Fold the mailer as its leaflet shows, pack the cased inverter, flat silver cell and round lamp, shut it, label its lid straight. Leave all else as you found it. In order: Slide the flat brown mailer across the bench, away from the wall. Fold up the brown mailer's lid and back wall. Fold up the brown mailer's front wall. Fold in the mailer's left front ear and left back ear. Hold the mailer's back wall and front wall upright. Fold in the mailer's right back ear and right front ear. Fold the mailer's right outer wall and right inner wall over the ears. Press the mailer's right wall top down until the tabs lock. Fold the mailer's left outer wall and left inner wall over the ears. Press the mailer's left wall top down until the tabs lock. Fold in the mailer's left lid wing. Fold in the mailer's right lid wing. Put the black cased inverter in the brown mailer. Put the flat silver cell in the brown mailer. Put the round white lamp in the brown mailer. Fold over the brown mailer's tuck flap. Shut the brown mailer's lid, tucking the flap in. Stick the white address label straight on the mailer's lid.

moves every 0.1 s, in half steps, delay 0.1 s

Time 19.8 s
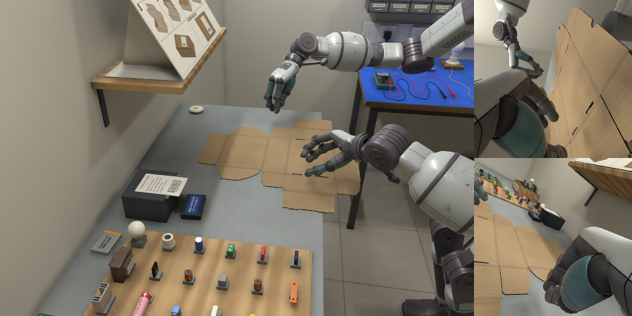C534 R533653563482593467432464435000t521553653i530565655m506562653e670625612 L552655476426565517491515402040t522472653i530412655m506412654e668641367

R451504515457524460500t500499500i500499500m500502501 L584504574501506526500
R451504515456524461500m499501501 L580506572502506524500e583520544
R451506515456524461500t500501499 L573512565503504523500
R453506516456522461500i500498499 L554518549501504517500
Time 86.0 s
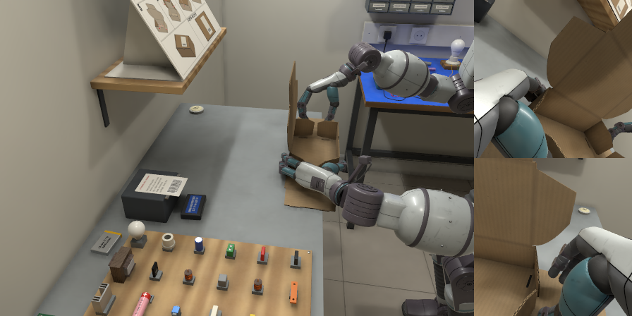C534 R566655544484591463405496531050t522523653i530593654m506593654e705649579 L554660484518525595598499482119t520523646i530359647m507362651e681656401

R492508451498502496500t500503500i500497500m500497500 Lt498493502i499507503m499505501
R490510454496508488500t500505500i500495500m500495500 Lt497492502i499508503
R490508459495506485500t501508499m500498499
R492508455496498491500t504519497i501486498m500495499 Lt499491503i501509504
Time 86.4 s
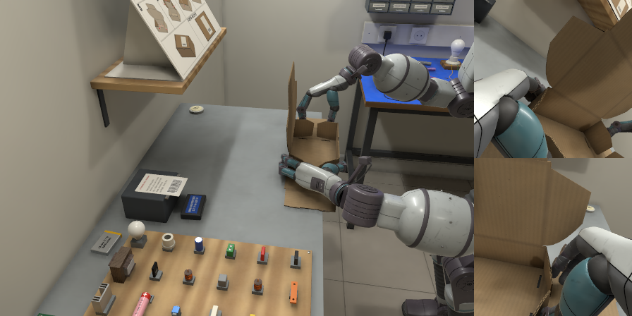C534 R565656537486591462406500533048t519524653i529593655m506591654e702652573 L554660483517525595598498482119t519523646i529358647m506362650e681656401

R492508455498492496500t507516497i501488498m500497499 Lt500490503i501510504m501507501
R494506456498492499500t508507500i501492499m500499500 Lt503488504i501513505m500506501
R493504461499494502500t508493502i502502500m500506501
R496504460t508487502i502505500m500510501 Lt503486505i502514506
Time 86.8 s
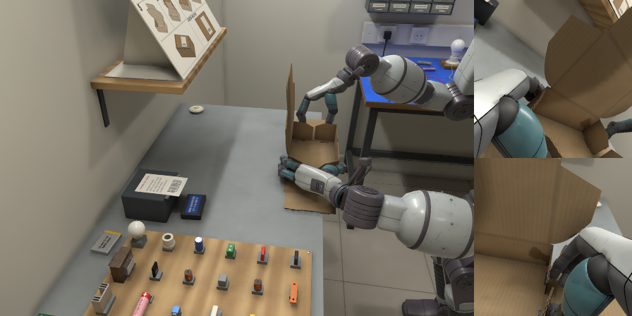C534 R564657532490592462405504532036t513532651i527591654m506587653e697653570 L553660481517525595599498483119t518522646i528358646m506362650e681655400

R497504470497494501500t509485502i502506500m500508501 Lt503485505i501515506m500507502
Rt511485501i503506500 Lt502484505
R499502490t509489501i503505501
Rt507491501 Lt500485505i501514505m500506501
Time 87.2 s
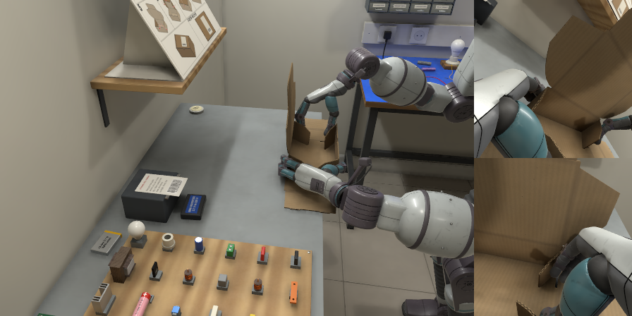C534 R563657528490591461405503530054t521521653i528595654m506596655e697653569 L553660482517524596599499483119t520523646i529359647m506362650e681656401

R501500498500500500500t505492501i504504501
R502500515501502498500t503494500 Lt501486504i501512505m500505501
R506502529499504497500t501495500i504503500
R506500536499506497500t499496500 Lt499487504i500510504
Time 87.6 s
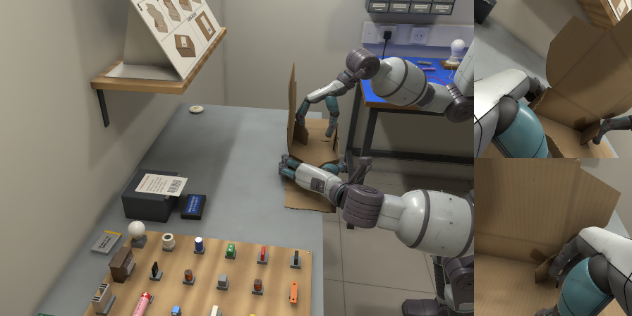C534 R564657529490591461405504532059t526517654i531596655m506596655e697653569 L554659483517524595598499482119t521522646i530360647m506363650e681656401

R508498537502504504500t497498500i501502500 Lt498489504
R509492536506496513500t497500500i498498500 Lt498489503m499504501
R509488538505492515500t497499500i497502500m500505500 Lt498490503i499509504
R510484548t497500500 Lm500503501
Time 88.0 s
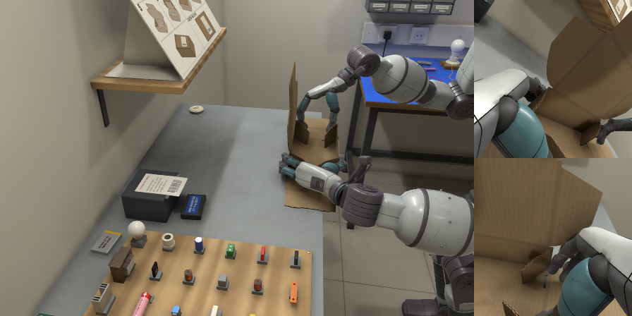C534 R565657536487592462406500533063t524514654i532599655m506596655e701652572 L554659484518524595598499482119t521523646i530360647m507363650e681656401

R507486542 Lt498491503
R504494521 Lt498492502i499509503m500503500
R500500504 Lt498493502
Lt498494502i499508503m500502500
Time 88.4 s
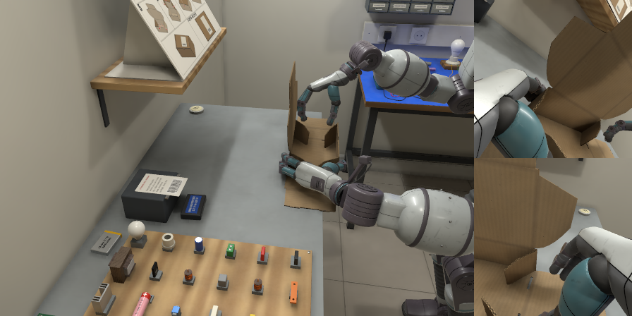C534 R566654544484591462405496531067t521514654i530601655m506601655e705649579 L554659484518525595598499482119t521523646i530359647m507362650e681656401

Lt498493502m500503500
Lt499496501i500504502m500502500
Lt500499500i500501500m500500501
Lt500501500i500500499m500499500
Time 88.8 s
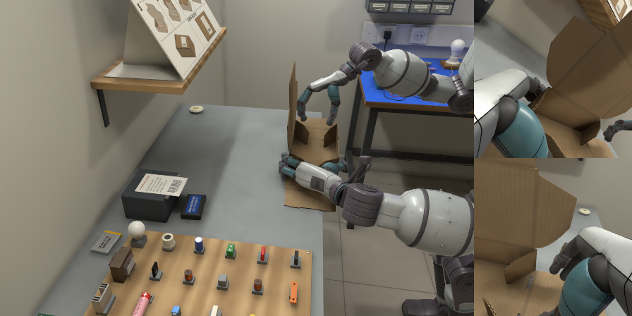C534 R566654544484591462405496531067t521514654i530601655m506601655e705649579 L554659484518525595598499482119t521522646i530359647m507362650e681656401

Lt500501499m500499499
Lt499501499i500499500
Lt498501499i500499499m500499498
Lt503503499i500498499m500497498
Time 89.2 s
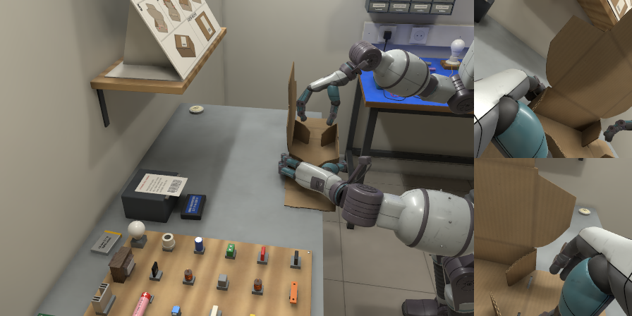C534 R566654544484591462405496531067t521514654i530601655m506601655e705650579 L554660484518525595598499482119t521524645i530357645m507360649e681656401

Lt502503499i500498499m500498499
Lt501502499i500498499
Lt497501499
Lt497500499
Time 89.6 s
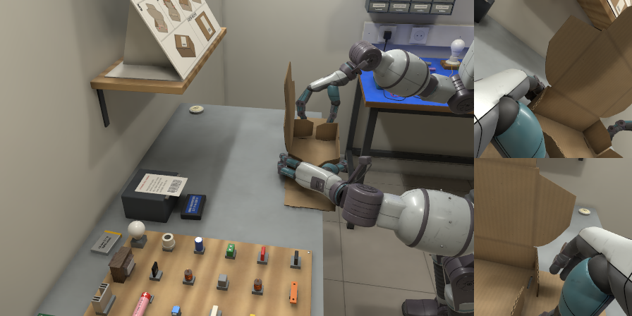C534 R566654544484591462405496531067t521514654i530601655m506601655e705650579 L554660484518524595598499482119t523527644i530354644m507358648e681656401

Li500501500
Lt498499499
Lt499499500i500502500
Lt501499500
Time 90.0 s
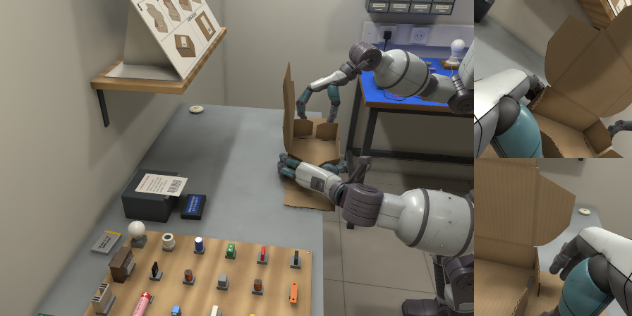C534 R566654544484591462405496531067t521514654i530601655m506601655e705650579 L554660484518524595598499482119t520527643i530354644m507358648e681656401

Lt500499501
Lt501499501i500501501
Lt502500501
Lt501500500
L500498500t501500500
L503496499i500501501
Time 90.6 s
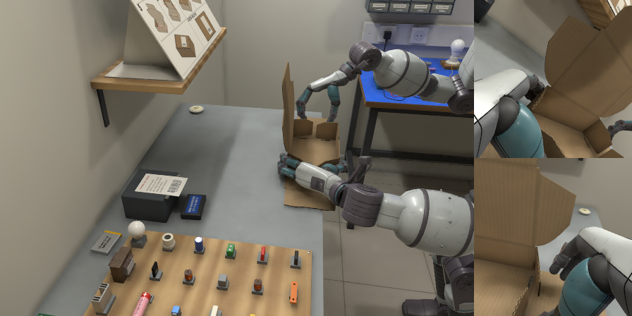C534 R566654544484591462405496531067t521514654i530601655m506601655e705650578 L554660484518524595598499482119t521526644i530355644m507358648e681656401

hold
hold
Li500502501
Rt500501500m500499500 Lt500501500i500503501m499500500
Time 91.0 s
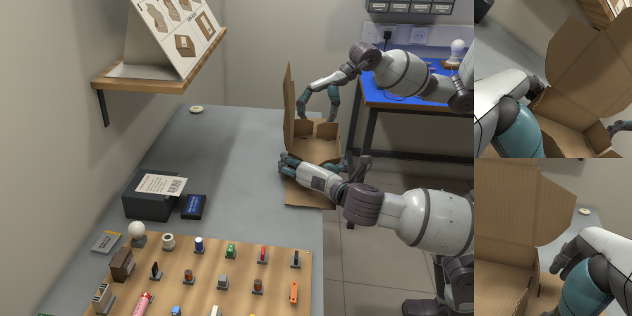C534 R566654544484591462405496531067t521514654i530601655m506601655e705650579 L554659484518524595598499482119t521526644i530355644m507358648e681656401

R502502497500498500500t500504500i500496500m500496500 Li500502501m499504502
R505504491500496500500t500505500i500495500m500495500 Lt500491504i500508503m499504501
R507508488500494500500m500495500 L499500502t501479507i500513505m500507501
R507508488500494500500t500504500i500497500 Lt501471508i500518506m500509501
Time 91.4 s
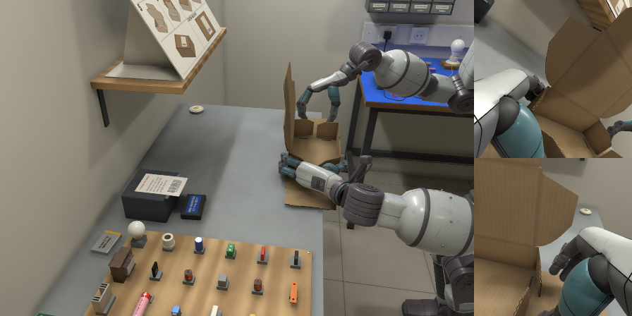C534 R567655543485591462405496529061t521517654i530598655m506598655e705649579 L554659484518524595598499482119t521527644i530357645m506360649e681656401

R507508488500494500500t500504499i500497499 L501500503m500509502
R506508490500494500500t501511498i500492499m500496499 Lm500510502
R504506486t500501500i500499500m500499500 Lm499511502
R500504481 Li499514505
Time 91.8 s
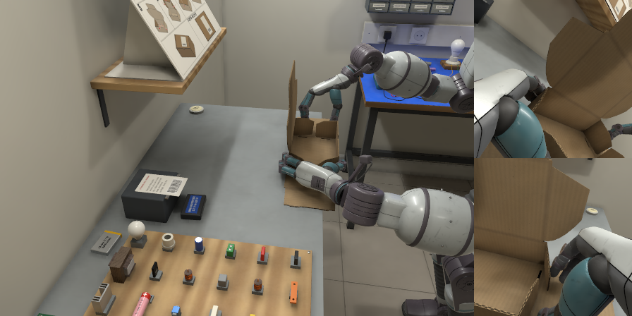C534 R568656540486591462403496525051t522523653i529594654m506594654e706649579 L554659484518524595598499482119t521520647i530361646m507361649e681656401

R498502480i501502500m500502500
Ri502501500m500501500
R501496503 Lt502479506i500513505m500510502
R506490525
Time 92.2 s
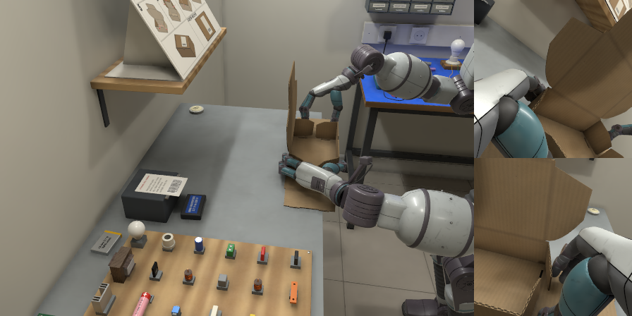C534 R568656538486592462403496526053t521522654i528596654m506595654e706650578 L554659483517524595598499482119t521520647i529361646m506361649e681656401

R507488530i503499501 Lt501480505i500512504m500509502
Ri501499501 Lt499481505i499511504
R500498504i500499500 Lt499482504i499510503m499508501
Lt499484504i499509503
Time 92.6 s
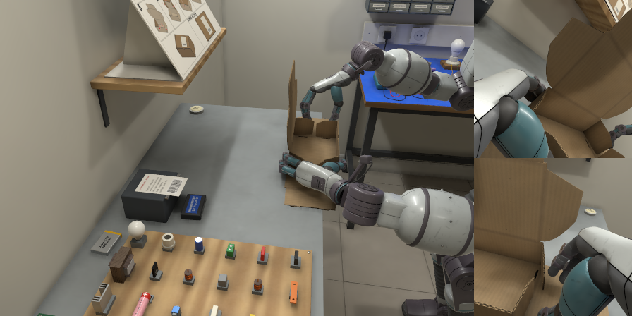C534 R569655543487591462403496525053t521521654i531595655m506595654e707648582 L555659484517524595598499482119t522521647i530361647m506362649e681656402

Ri499500499
Ri499500500 Lt499485504
R499500497501500503500t500503500i499498500m500498500
R492504486500500507500t500506500i500495500m500495500
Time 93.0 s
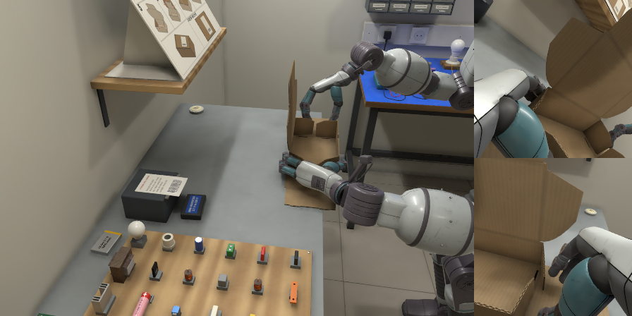C534 R569655543487591462403496525053t521521654i530595655m506595654e707648582 L555659484518524595598499482119t522520647i530361646m506361649e681656402

R486508473503500511500i500495500
R481512465503500514500t500505500i500495500m500495500
R483512466502498515500t500503499i500498500m500499500
R488512469495492516500t501511498i501494499m500497499 Lt499484504i501511504m501510502
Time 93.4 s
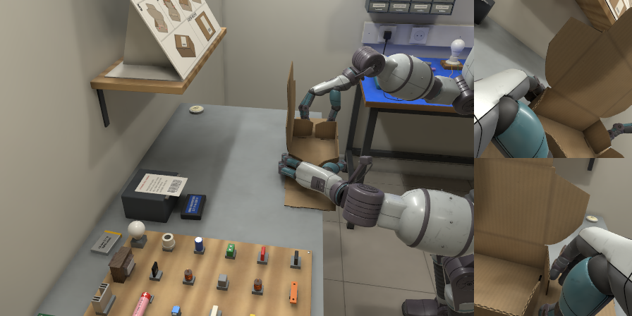C534 R565656537478590464404487525039t522528653i528587654m506589654e709650576 L554659483517524595598499483119t521520647i529360646m505361648e681656401

R493508477488486516500t501518496i501490498m500494499
R494508482485484517500t501515497i501492499 Lt499483504i501513505
R495506481485482517500t499490502i502507502m500503501
R497506477490486520500t499481503i502514502m500508501 Lt502479505i500514505m500508501
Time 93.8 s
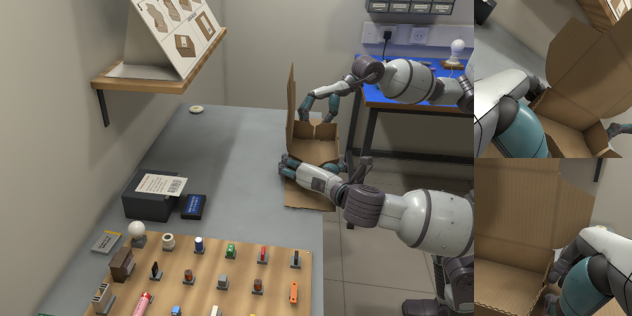C534 R564657535472585456404478519019t520543650i528581653m506584653e712649578 L554659483517525595599499483119t519520647i530360646m506361648e681656401

R498506480495492523500t503477503i503516502m500508501 Lt502478506m500508502
R499508478496496526500t506482501i503515501
R497508477496496526500t509489501i503510501m500498500
R494506475496494518500t511490502i502511501m500501500
